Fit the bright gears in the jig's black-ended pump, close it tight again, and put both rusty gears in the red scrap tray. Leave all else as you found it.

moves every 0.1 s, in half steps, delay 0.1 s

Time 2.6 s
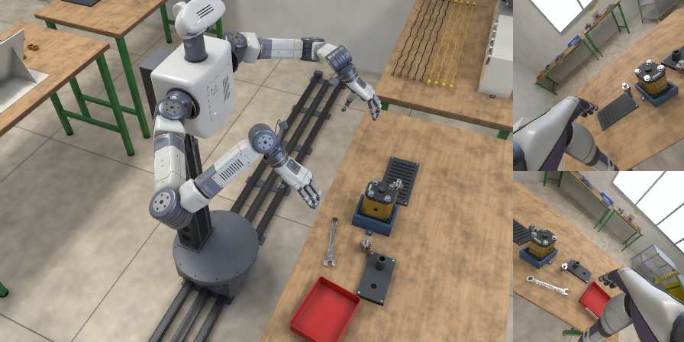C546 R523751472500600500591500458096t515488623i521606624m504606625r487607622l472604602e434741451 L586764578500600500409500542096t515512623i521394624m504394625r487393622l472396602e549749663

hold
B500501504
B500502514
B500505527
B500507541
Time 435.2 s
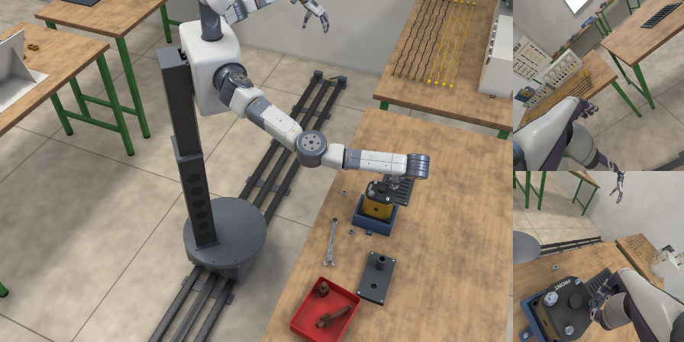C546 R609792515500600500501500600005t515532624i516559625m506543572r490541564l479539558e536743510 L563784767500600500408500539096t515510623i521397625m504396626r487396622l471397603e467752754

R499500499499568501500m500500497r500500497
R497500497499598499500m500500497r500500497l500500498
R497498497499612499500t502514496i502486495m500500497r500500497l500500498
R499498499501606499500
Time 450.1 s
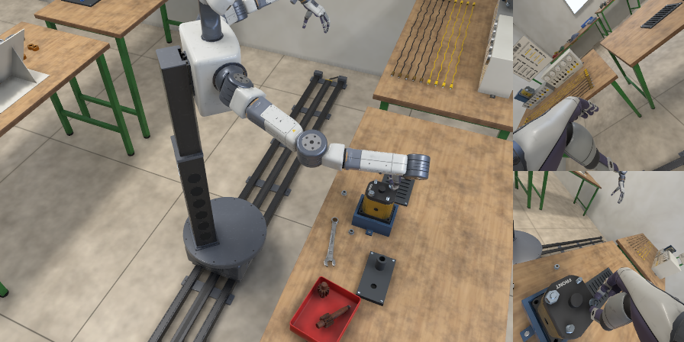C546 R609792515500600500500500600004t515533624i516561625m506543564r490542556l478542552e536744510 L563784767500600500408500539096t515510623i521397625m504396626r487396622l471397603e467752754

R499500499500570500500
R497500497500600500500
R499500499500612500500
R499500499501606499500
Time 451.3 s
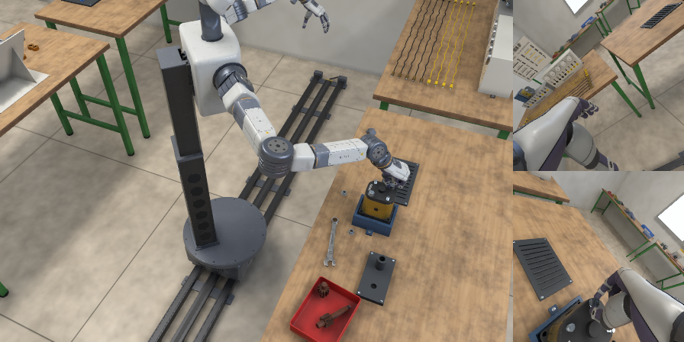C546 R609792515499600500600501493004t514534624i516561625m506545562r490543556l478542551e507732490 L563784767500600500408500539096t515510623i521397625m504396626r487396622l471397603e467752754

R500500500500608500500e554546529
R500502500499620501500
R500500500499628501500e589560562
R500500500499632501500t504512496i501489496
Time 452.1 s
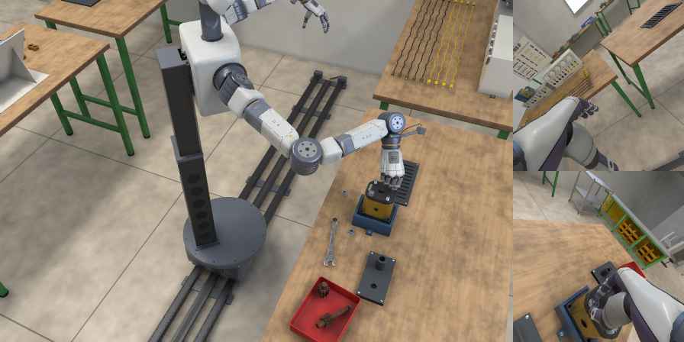C546 R609793515501600500494500400005t515533624i516560624m506545562r490543556l478542551e533750509 L563784767500600500408500539096t515510623i521397625m504396626r487396622l471397603e467752754

R499500499500450503500t500497500i500504500
R499500499500416500500e446468441
R499500499500392500500i500501500
R499500499501378501500i500499500
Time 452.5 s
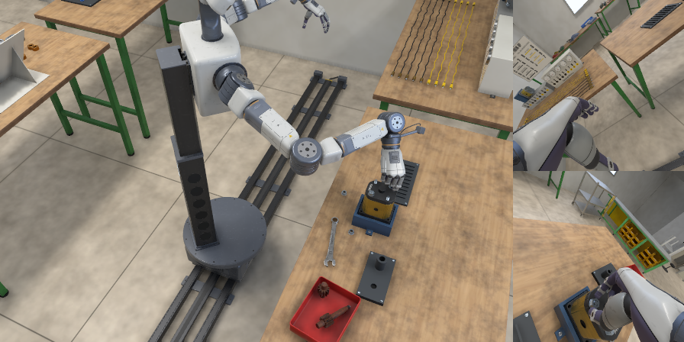C546 R609793515500600500515500401010t515530624i516564625m506545562r490543556l478542551e529748506 L563784767500600500408500539096t515510623i521397625m504396626r487396622l471397603e467752754

R499500499501372501500i500499500
R500498500503374500500t500499500i499500500m500499503r500499502l500499502
R499498501501384499500i499501500m500498507r500499504l500499503
R500498500501396499500t500498500i499502500m500498506r501497505l501498505
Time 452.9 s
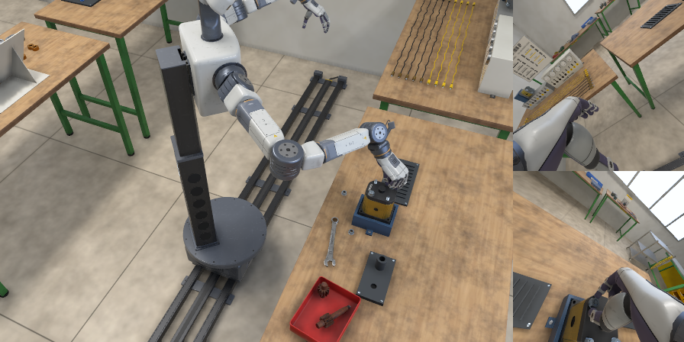C546 R609793515499600499583501445010t515529624i516564625m506545563r490542556l478542551e513737493 L563784767500600500408500539096t515510623i521397625m504396626r487396622l471397603e467752754

R501498499501406499500m500498504r500499506l501499503
R503498500503414497500m500500502
R504498499503420497500m500500502r500500502l500500502
R503498497501422499500m500500502r500500502
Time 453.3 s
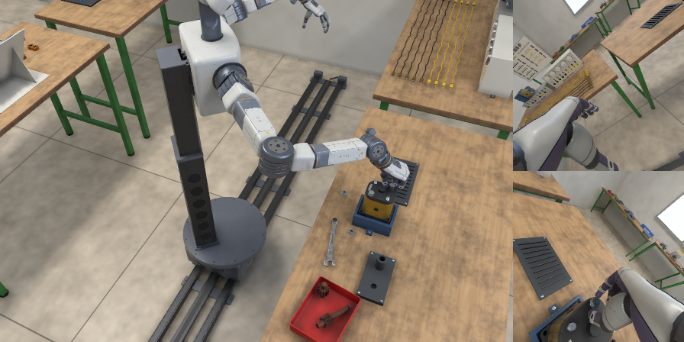C546 R609793515499600499600501500011t515528624i515566625m507542569r490540563l478540556e507731490 L563784767500600500408500539096t515510623i521397625m504396626r487396622l471397603e467752754

R500500497500418500500m500500502r500500501
R501500499501416501500
R501500499503410500500m500501501l501499501
R503500500503396500500m500501501e577552549
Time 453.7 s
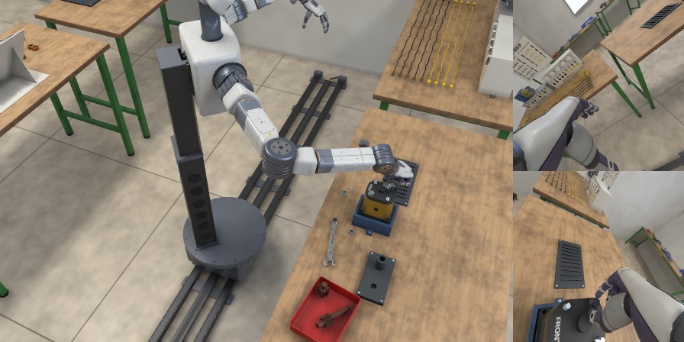C546 R609793515499600499582501558010t515529624i515566625m507542571r490540565l478540558e511735491 L563784767500600500408500539096t515510623i521397625m504396626r487396622l471397603e467752754

R501502501500386500500t500504500i500497500m500501503r500500501l501499502
R503500503500398500500i500501500
R501500504500422500500t500504500r500500501l500500501
R499498501499450501500t500503500
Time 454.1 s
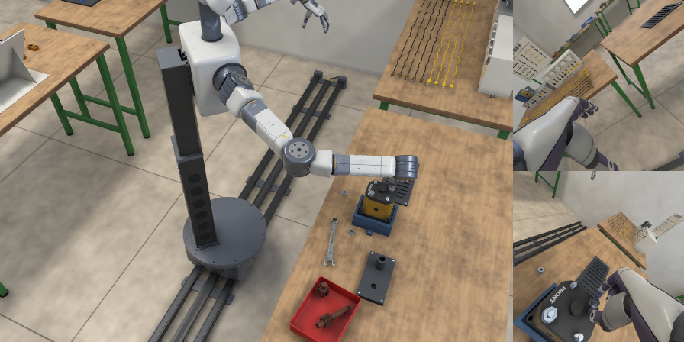C546 R609793515500600500532500595009t515530624i515565625m507543573r490540565l479539559e527744503 L563784767500600500408500539096t515510623i521397625m504396626r487396622l471397603e467752754

R497498500499472501500t500499500
R499500499499490501500t500504499i500496500m500500499r500500499l500500499
R500502500499510501500t501509497i501491498m500500497r500500497l500500498
R500502500499538501500t501513496i502487497l501500497
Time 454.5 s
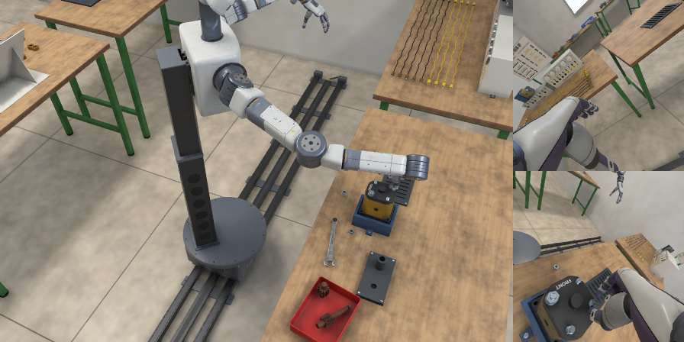C546 R609792515500600501501499600009t515531624i515567625m507543574r490540566l479539560e536744510 L563784767500600500408500539096t515510623i521397625m504396626r487396622l471397603e467752754

R500500500497566500500m500500497r500500497
R499498499499596499500t501512496m500500497r500500497l501501497e399474416
R499498499500612500500i501491497m500500497r500500497
R499498499501608499500m500500497r500500497l500500498
